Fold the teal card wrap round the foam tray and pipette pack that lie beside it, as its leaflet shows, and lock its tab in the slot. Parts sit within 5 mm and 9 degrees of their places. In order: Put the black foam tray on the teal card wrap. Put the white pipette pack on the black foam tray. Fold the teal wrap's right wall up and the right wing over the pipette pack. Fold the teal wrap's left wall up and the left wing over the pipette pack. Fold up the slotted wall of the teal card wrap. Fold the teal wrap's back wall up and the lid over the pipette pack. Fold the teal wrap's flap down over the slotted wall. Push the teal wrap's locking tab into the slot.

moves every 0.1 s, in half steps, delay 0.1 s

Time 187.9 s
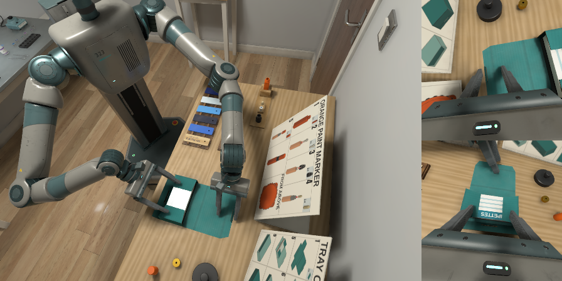C557 R441705317560578480470499405107e320672317 L493713300489587452404504529063e497650417

L482488502514500507534
L470494502516500508536
L457500509
L449504512
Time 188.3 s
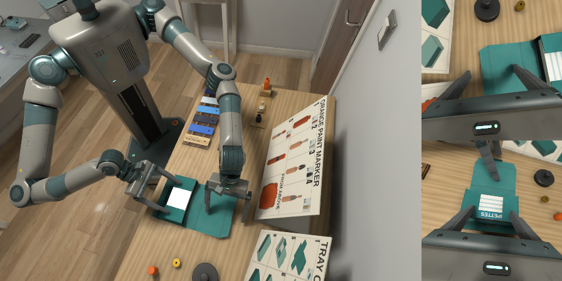C557 R442705317560578480470499405107e320672317 L490711300486590459404498529128e494647413

L461506514
L478504509
hold
hold
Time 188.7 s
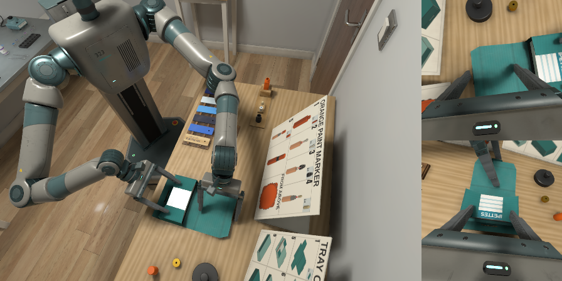C557 R442705317560578480469499405107e320672317 L485712302486591460404498529128e494648414

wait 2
L490500505501500504500
L483498507502502507500
L480492508502502511500
L487482506504502514500
